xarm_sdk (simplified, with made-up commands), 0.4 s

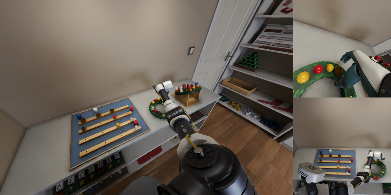R 519 -681 880, -1 0 -100, 67 -74 0, 68, tips 15 5 124, 24 88 125, 6 88 125, -10 40 62, -22 39 56. Base. Camera 72 -64 1473, 58 -52 -63, -66 -75 2
arm.set_servo_cartesian([518.6, -680.7, 880.4, -179.8, 0.5, 41.9])
arm.set_gripper_position(602)
arm.move_thumb(15.1, 5.3, 124.2)
arm.move_index(24.0, 88.4, 125.4)
arm.move_middle(6.4, 88.1, 125.4)
arm.move_ring(-10.1, 40.4, 62.0)
arm.move_little(-21.7, 39.1, 55.6)
base.move(0.0, 0.0, 0.0)

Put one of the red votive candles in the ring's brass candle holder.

arm.set_servo_cartesian([535.5, -621.0, 922.8, -180.1, 0.1, 41.9])
arm.set_gripper_position(596)
arm.move_thumb(15.2, 5.4, 124.1)
arm.move_index(23.7, 88.5, 125.4)
arm.move_middle(6.4, 88.2, 125.3)
arm.move_ring(-10.1, 40.4, 65.0)
arm.move_little(-21.1, 39.0, 57.9)
base.move(0.1, -0.1, 0.0)
